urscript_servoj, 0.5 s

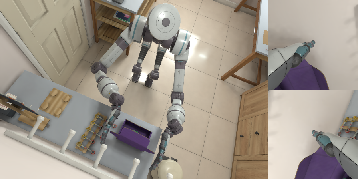R joints 97 28 -41 97 9 -41 148, 1010 -48 209, 59 78 19, 80 -56 -21, 35, tips 72 128 92, 37 177 119, 6 190 126. L joints 90 17 -10 86 55 -43 84, 1033 139 220, 38 -90 21, -92 -34 19, 36, tips 75 -127 92, 37 -177 120, 6 -189 125. Torso joints 194. Base. Camera 1173 -42 1285, -41 -1 -91, -29 95 12
servoj([1.6936, 0.4855, -0.7166, 1.6849, 0.1618, -0.7171, 2.5861]) # right
rq_move(180) # right
set_thumb([0.072, 0.128, 0.092]) # right
set_index([0.037, 0.177, 0.119]) # right
set_middle([0.006, 0.190, 0.126]) # right
servoj([1.5704, 0.2897, -0.1658, 1.4953, 0.9615, -0.7567, 1.4659]) # left
rq_move(178) # left
set_thumb([0.075, -0.127, 0.092]) # left
set_index([0.037, -0.177, 0.120]) # left
set_middle([0.006, -0.189, 0.125]) # left
set_torso([0.194])
set_base([0.000, 0.000, 0.0000])

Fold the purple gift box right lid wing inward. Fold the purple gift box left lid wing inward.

servoj([1.6939, 0.4688, -0.7162, 1.6791, 0.1508, -0.7228, 2.5846]) # right
set_index([0.038, 0.178, 0.119]) # right
servoj([1.5692, 0.2794, -0.1698, 1.5009, 0.9425, -0.7561, 1.4781]) # left
rq_move(179) # left
set_thumb([0.074, -0.128, 0.092]) # left
set_index([0.037, -0.176, 0.120]) # left
